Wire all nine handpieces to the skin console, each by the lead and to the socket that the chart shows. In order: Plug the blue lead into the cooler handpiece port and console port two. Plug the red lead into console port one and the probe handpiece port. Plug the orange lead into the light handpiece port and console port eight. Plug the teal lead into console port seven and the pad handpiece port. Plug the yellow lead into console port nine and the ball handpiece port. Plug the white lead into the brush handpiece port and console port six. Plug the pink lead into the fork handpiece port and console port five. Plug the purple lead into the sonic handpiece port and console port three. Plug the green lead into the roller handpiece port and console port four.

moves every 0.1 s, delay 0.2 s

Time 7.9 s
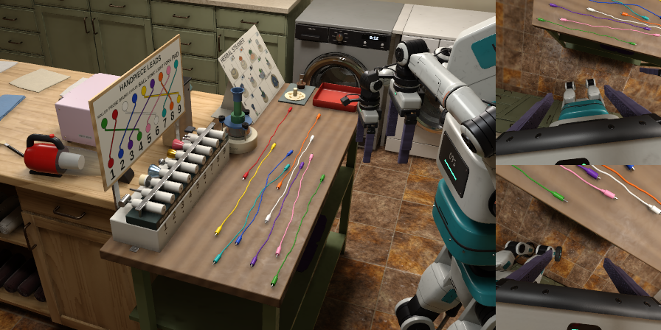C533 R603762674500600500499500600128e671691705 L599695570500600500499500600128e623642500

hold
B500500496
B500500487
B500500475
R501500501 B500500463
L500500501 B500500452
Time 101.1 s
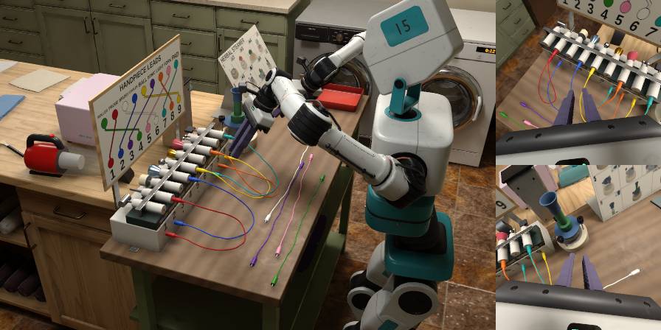C533 R529737699448579531579532552021e617678731 L490726613450586491470492595021e538662545

R516517518502518494500e488496495 L519516498498482500500
R518519518502518494500e488499496 L520517499498482500500
R521518516502517494500e490500497 L520519498498482500500
R523518514501517494500e492501498 L521520497498482500500
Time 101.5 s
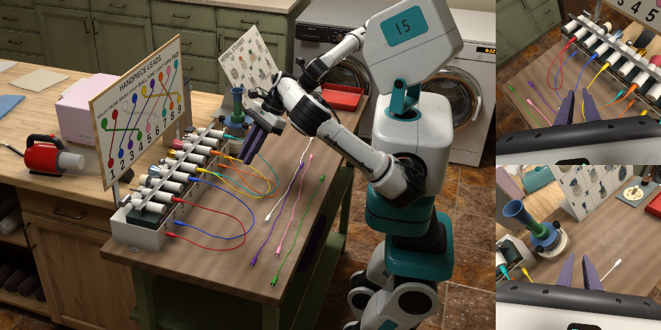C533 R535741706467583545594522528021e611674727 L498733612455585474444496583021e539662556

R525517513501518494500 L522521497498482500500
R527517512501518493500 L522522496498482500500
R528516511502517493500 L521523495498482500500
R528515508502517494500 L521524493498483500500e500510515
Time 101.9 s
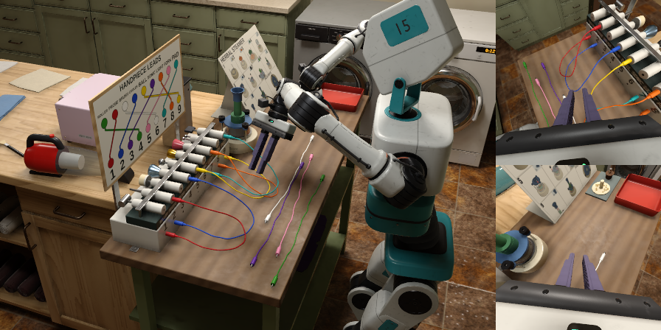C533 R545749713489584553599512502021e607674726 L508741611464584460423498564021e539665566

R527516507501517494500 L518526491498484499500
R525517507501515495500 L514529490498487499500
R519517507501510496500 L508526491499492500500
R510514506501504498500 L503518494500497500500
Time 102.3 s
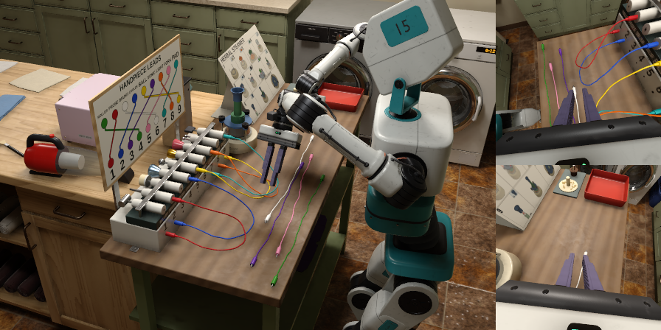C533 R558757717511583555597503475021e604677727 L517752607476582449409499542021e538670572

R503509504500501500500 L500509496
R500505502 L499504498
R500502501 L499502499
R500501500
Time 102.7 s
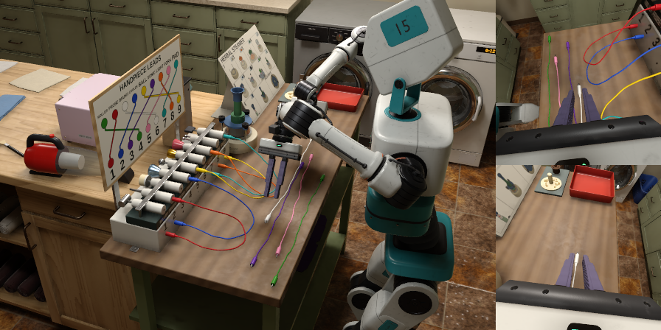C533 R563763720519582554594500466021e604680728 L519761604480582446406500535021e536674573

L500500500
hold
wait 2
R501509504 L497509493500501500500
R502518507500501500500 L495518486500502500500
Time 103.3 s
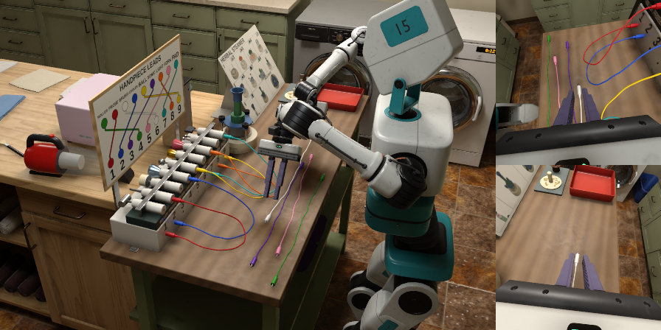C533 R563763720519582554594500466021e604681728 L518761604480582446406500535021e536674572

R501522506e497516504 L495525487500502500500
R500522503e496516504 L497527492
R500519502e495513502 L498524496500501500500
R500514501500500500500e497510502 L500517499
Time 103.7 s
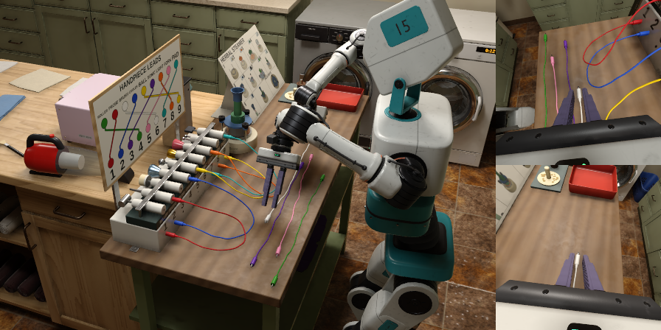C533 R563770722520582554594500466021e603685729 L517768600479582447407500537021e534677570

R501508500 L500509500
hold
L500500500
R500499500500500500479 L500500500500500500479
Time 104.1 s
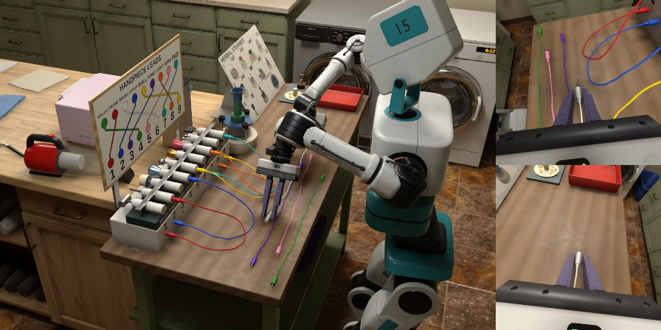C533 R564776722520582554594500465021e602689730 L516776599478582447407500538021e532681571

hold
hold
hold
hold
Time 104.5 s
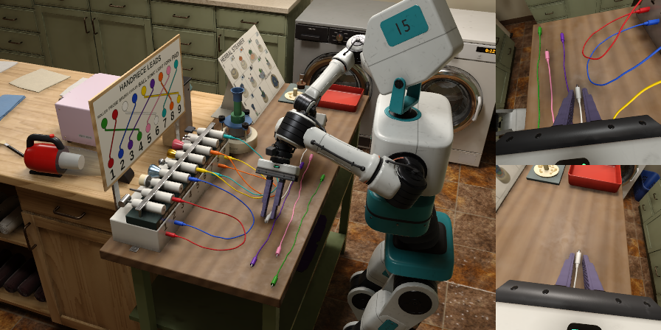C533 R564776722520582554594500465021e602689730 L516776599478582447407500538013e532681571

hold
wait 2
R499486497 L500488500
R496472495500499500500 L499475501500501500500
R488465493499493501500 L493466502500506501500
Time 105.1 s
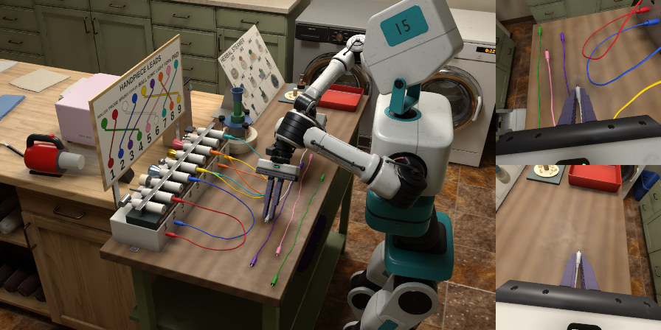C533 R564776722520582554594500465011e602689730 L516776599478582447407500538011e532681571

R480463491499486501500 L485464502501511501500
R475465488500483501500 L481466502501514500500
R472470484500482502500 L479470501501516500500e506480483
R471473480499482502500 L477474500502517501500
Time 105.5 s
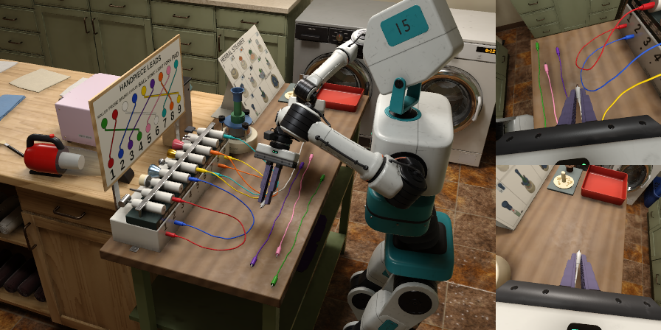C533 R557760719511583555598501480011e604683729 L512761600471582451413499549011e534673567

R472475477499482502500 L477475499502516501500
R471478472499482502500e490484487 L477477498501516501500
R470480468499481502500 L478479497501517501500
R470482464499481502500 L478481496502517501500
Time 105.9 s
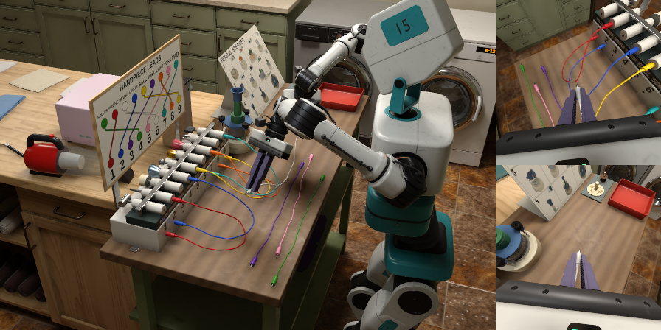C533 R544748709493583555600504508011e601677726 L502749600460583462428496569011e536665557

R470485461499482502500 L478483495502516501500
R470488459499482502500 L478485494502516501500
R469491456499481502500 L479487494502516501500
R469493454499481502500e481493480 L480489495502516501500
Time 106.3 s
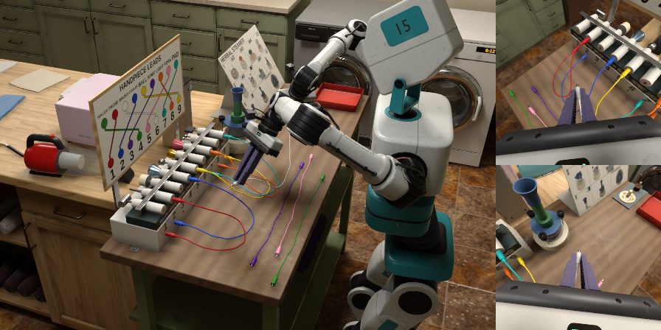C533 R531740693476583549593506535011e594671719 L492741598451584476448494585011e537662545

R470496453498482502500e482493479 L481490495501517501500
R470499452498482503500 L481492494501517501500
R470502452498482503500 L482494495502516501500
R470506452499482502500 L483496495502516500500
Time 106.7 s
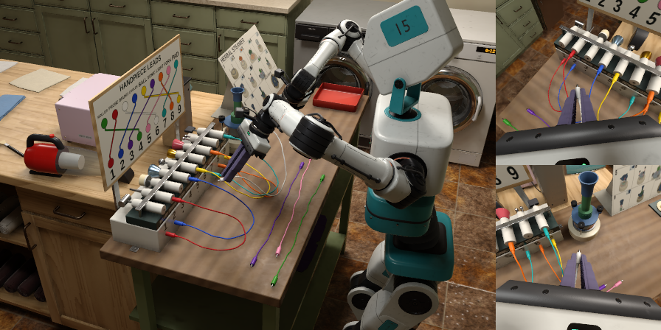C533 R517738672461583539579510560011e585668709 L483736596445583492472491596011e537663532

R470509452499481502500 L483497495502517501500
R469512454498481503500 L483499495502516501500
R469514456498481503500 L484502496502516501500e503511479
R469519459499482502500 L485504498502517501500
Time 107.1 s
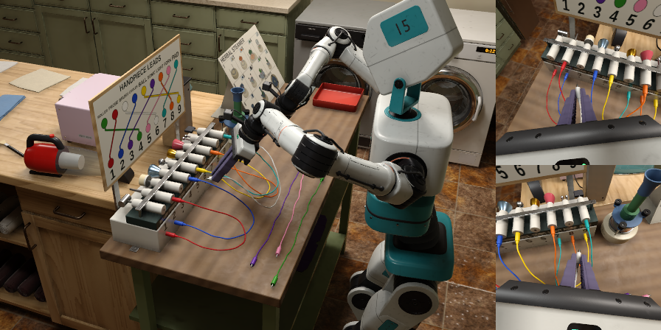C533 R503741651449583525559512580011e575670699 L475734593445583508497488599011e538668519

R468524464499484502500 L486506498502517500500
R466531477499490502500e483521484 L484510499502516500500
R465537490499496501500e484524484 L482514501501515501500
R468537500e486526488 L480518502501510501500
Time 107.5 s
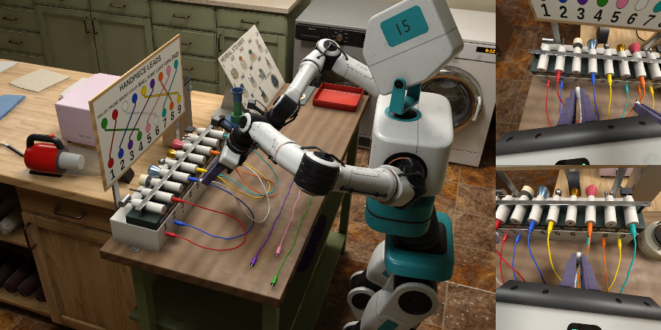C533 R489750634443581510537515592011e566678691 L468736592449582525523485596011e539674510

R473533505e490523492 L480519502501505501500
R481523505 L486514502
R489514504 L493508502
R495506503 L497503501500500500500
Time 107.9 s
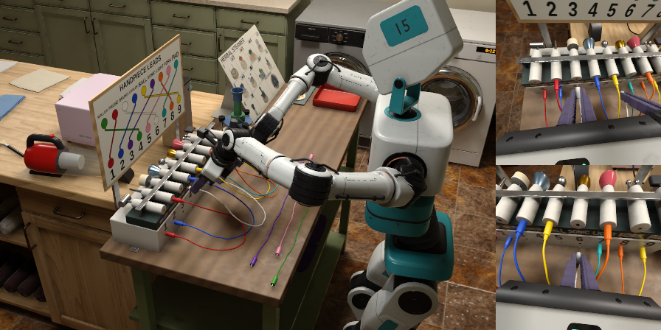C533 R476765633443581508535515592011e559688685 L460744593452581532535484592011e536681509

R498503502 L499502500
L499501500
hold
hold
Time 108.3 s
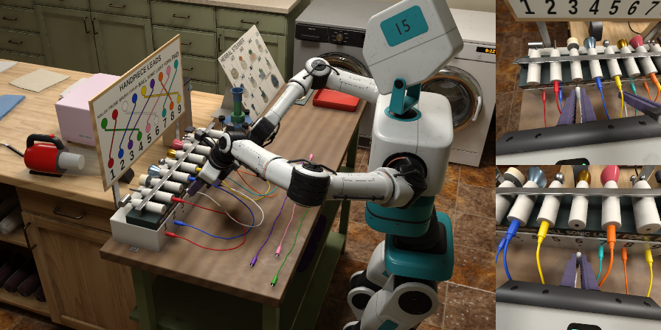C533 R474768634442581509535515592011e558691683 L459746594452581533535484592011e534682511

hold
R497500501 L498499502
R494500502500500501500 L495500504
R493500502 L494500504
R493500503 L494500503
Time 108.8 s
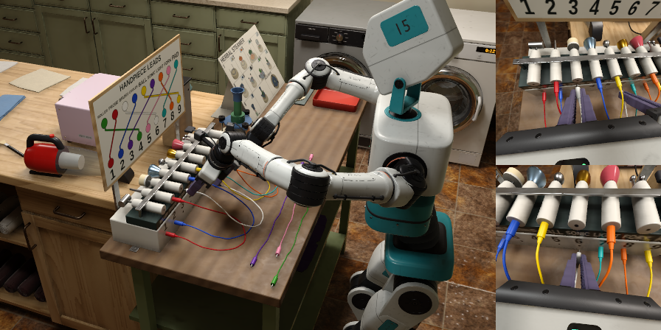C533 R473768634442581509536515592011e558691683 L458746594452581533535484592011e534683511

R494500502 L493500502
R493499504 L493499502
R491498504 L491499503
R489498505 L488498504500500501500
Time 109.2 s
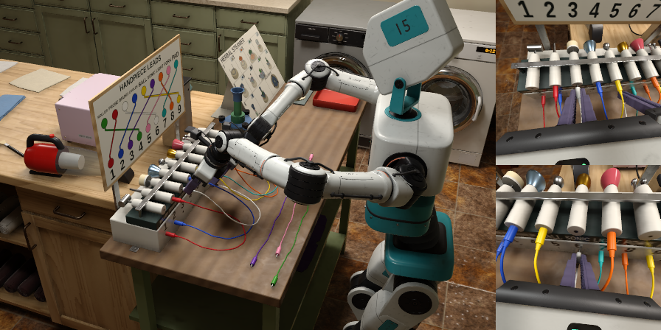C533 R471768635442581508535516592011e558692683 L456746595452581533535484592011e533683514

R487497506 L487498504
R486497506 L485498504
R487498506 L488498504
R490498505 L489498503
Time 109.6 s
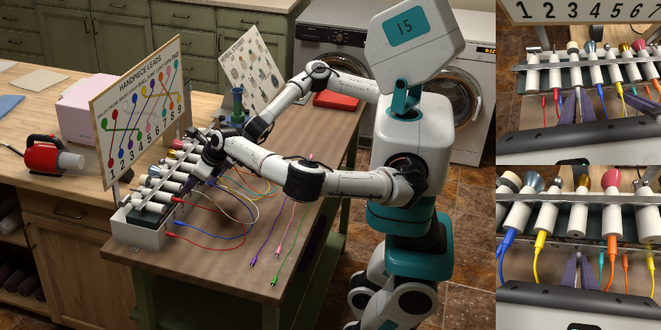C533 R469767635443582508535515592011e558693682 L454746596454583532536484592011e532684516

R495499503 L494499502
R499501501 L499501500
R500501501 L500501500
hold
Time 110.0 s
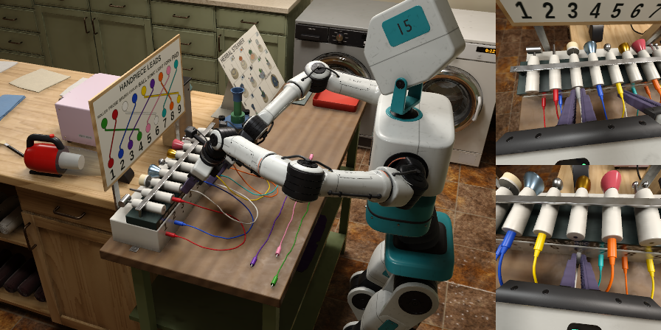C533 R469767635443582508535516592011e558693682 L454746596454583532535485592011e532684516

hold
R499501501500500500510 L499500501500500500510
hold
hold
hold
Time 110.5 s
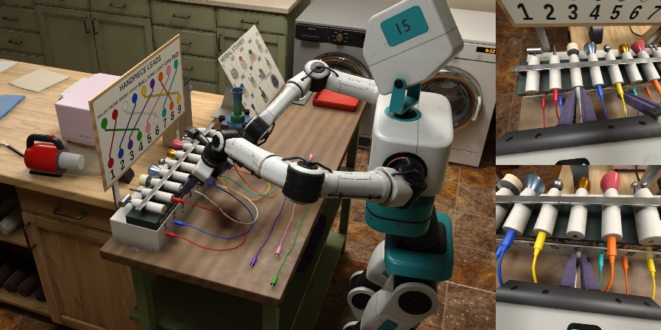C533 R469768635441581508535516592011e558693683 L454746596452581532536484592011e532684515

hold
hold
R505493499 L504494497
R512483498 L510483493
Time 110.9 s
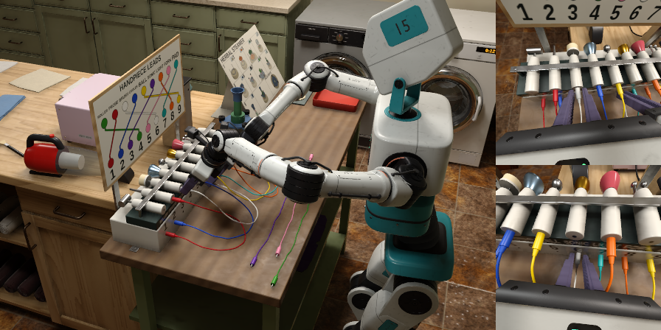C533 R468768636441581508535516592021e558693683 L454746596452581532536484592021e532684515

R520472497 L517471489
R527463497 L525463486e517484481
R531459497 L527462484499497499500e519482482
R532458498 L525467482499491499500e518482487
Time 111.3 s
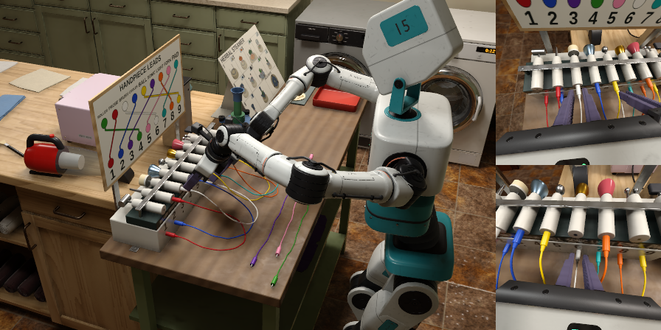C533 R473761635441580508535516592021e560688685 L458739593451581533536484592021e535681511

R531462504501504499500 L523475482498486499500
R530470514501511498500 L520484482498483499500
R529477522501516497500 L519491483498482499500
R529481525501518497500 L520496486498482498500
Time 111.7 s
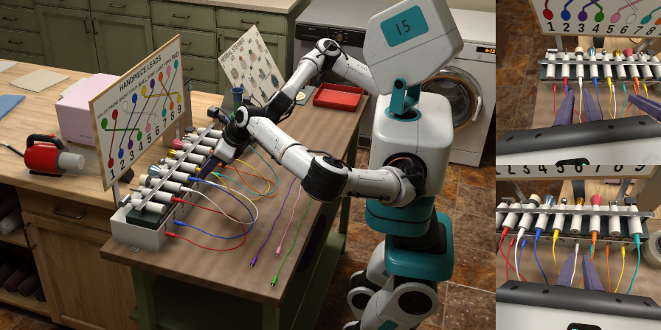C533 R487743635441580510537516592021e567676690 L469724586448582525524485596021e543673504

R530484527501518498500 L521500490498481498500
R531486528501519498500e514483505 L522504492498481499500
R533488529501519497500 L523507494498482499500
R535490530501519497500 L523510494498482499500
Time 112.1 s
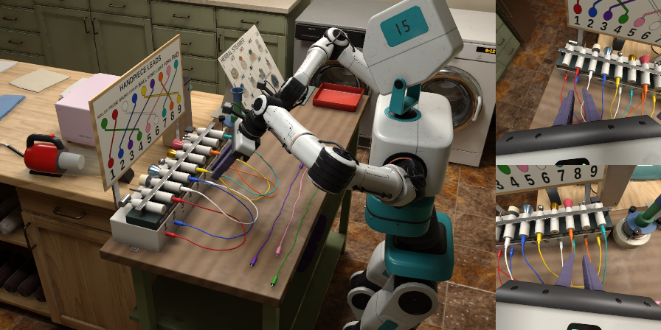C533 R501734645448582525559514580021e572668693 L478721579445583508496488599021e546667505

R536495531501519497500 L522513494498481498500
R537502532501519497500 L523513495498482498500e499487520
R536509531501519497500 L524515496498482499500
R533515528502519498500 L524516496498481499500
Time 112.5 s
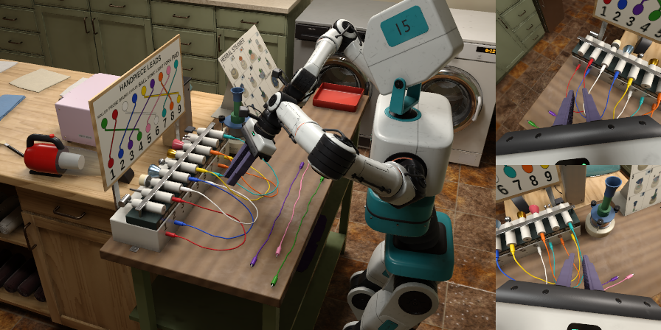C533 R516729658460583539579511560021e579663697 L488726576446584490468491594021e546662511

R530519524502518498500 L525519495498482498500
R528522521501518497500 L525520495498482499500
R527523519501519497500e499504503 L526520495498482499500
R526523516501518497500 L526522495498482499500
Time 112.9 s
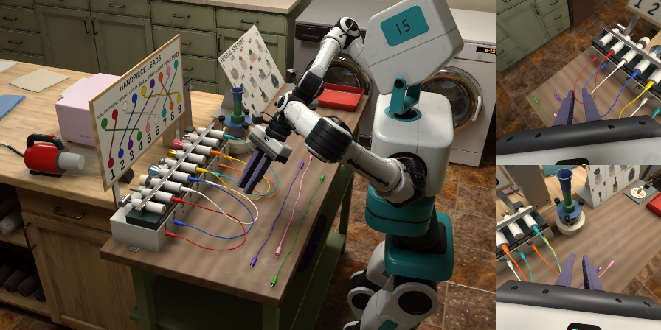C533 R531735670474583549593508536021e582664702 L499733574453584473443494582021e545658521

R526522514501518498500 L526523494498481499500
R527522513501518498500 L525524493499481499500e493502520
R526522512501518498500 L525525491499482499500e493504517
R527522509501518498500 L525526490498482499500e492507514
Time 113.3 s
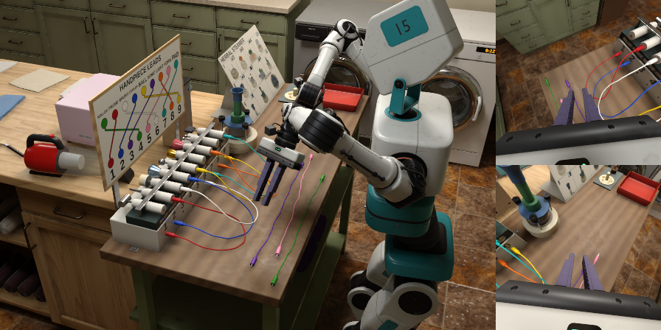C533 R543746677492583555600504508021e581666703 L511742572463583458422497562021e542658531

R524523509501516498500 L522528488499483498500e491511511
R521525510500514498500 L516530487499486499500
R515521509500509499500 L509527489499491499500
R507515507 L503518493
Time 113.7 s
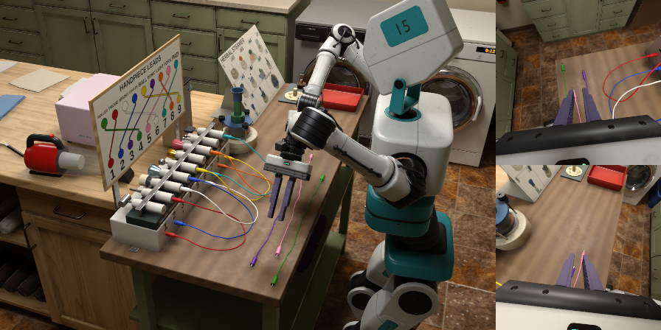C533 R555756682510582556598501481021e579671705 L521754567477582448408499539021e538661537

R502509504 L500510496
R500505501 L500505497
R500502501 L500502499
hold
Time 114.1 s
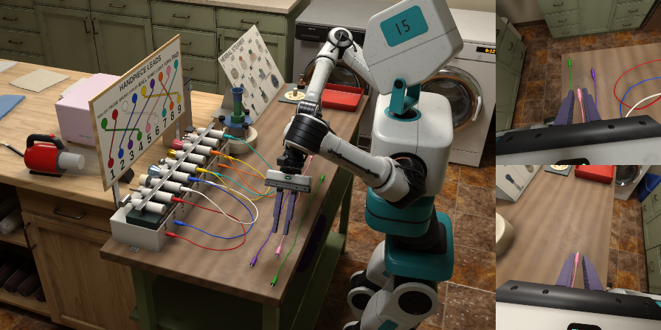C533 R559763685515582556596500474021e579675708 L524763563482582445405500531021e535665538

R500500500500501500500
hold
hold
R501508504 L498509496500499500500e495509495
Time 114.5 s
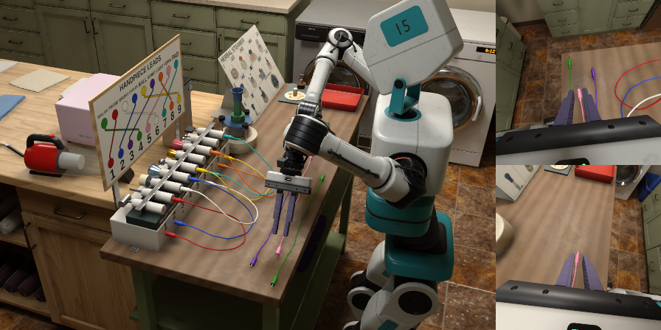C533 R559764685515582555596500473021e579675708 L524764563482582445405500531021e535666538

R501518507 L498518493501497501500e490518492
R500522505499501499500 L498522494e489521495
R500522503 L499522497500499500500e489521498
R501519502 L500519499e490520499
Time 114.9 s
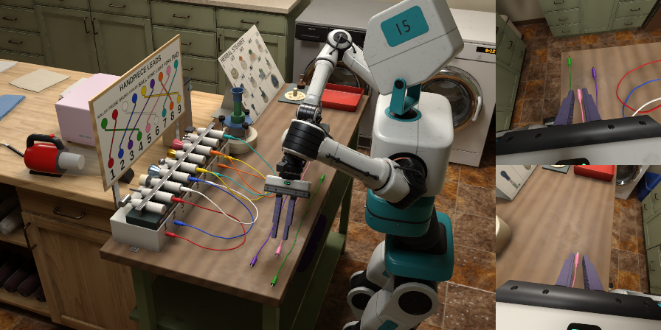C533 R559767687516582555596500473021e578677709 L523767561483582445404500529021e533670536

R501514500 L500514500e493515499
R500508499 L500507500e497508499
L499502500
L500500500
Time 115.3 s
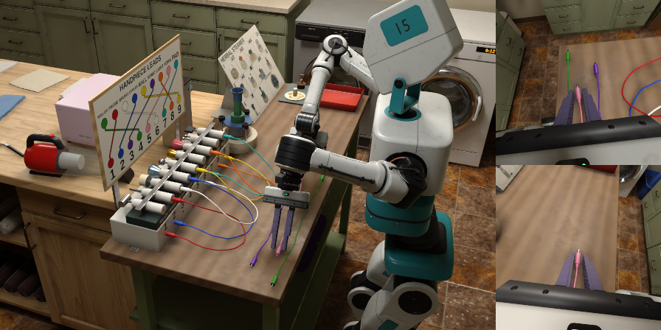C533 R559776688517582555596499472021e576682709 L523776561484582445404500528021e529678536

R500499500500500500479 L500500500500500500479
hold
hold
hold
hold
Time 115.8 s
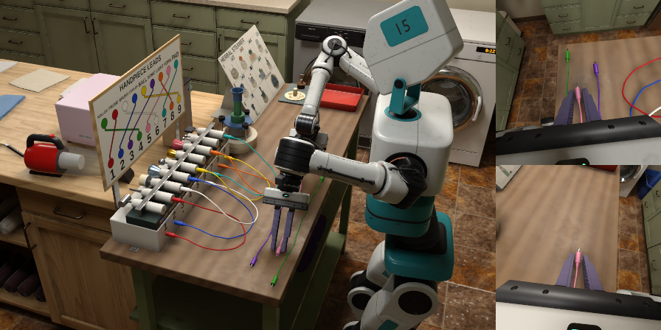C533 R559776687517582555596499472021e576682709 L522776561483582445404500528021e528679536

hold
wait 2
R500490499 L500487501
R498480499500499501500 L498474503500502500500
R492475499500494501500 L490471507502508501500
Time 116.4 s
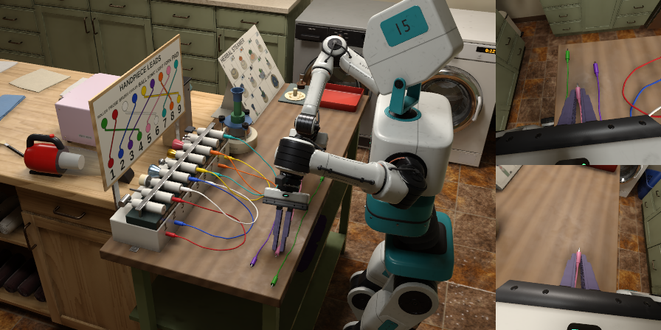C533 R559776687517582555596499472011e576682709 L523776561484582445404500528011e528679536

R485474499500489501500 L483475510503514501500
R480477499500487501500e507485498 L479479512503517501500
R478481499499486501500e507487499 L479481514503517502500
R478483498499485501500 L480481515503517502500
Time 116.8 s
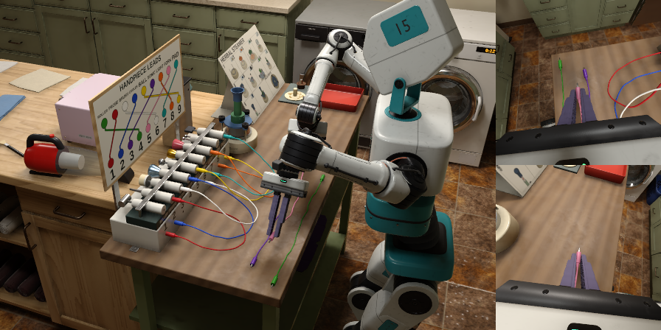C533 R554765687509583556599501483011e579676709 L517764564475584451410498543011e532673531

R479483497499485502500 L480481516503518502500
R478482496499485502500 L481482516503518502500
R478482495500485502500 L482481516504517502500
R478482493500485502500 L483481516504517501500
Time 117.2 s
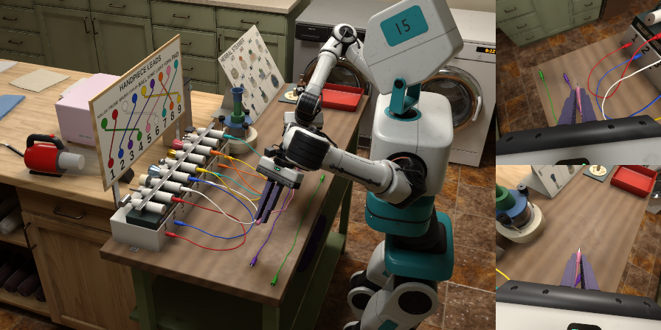C533 R545757686494584555600503506011e582672709 L508755571461585464424493565011e535669527

R478483492499485502500 L484481515503518501500
R478483491499485502500 L484482515503518502500e508497485
R478482490499486501500 L484482515504517502500e508498485
R478482489499486501500 L483484514504517502500
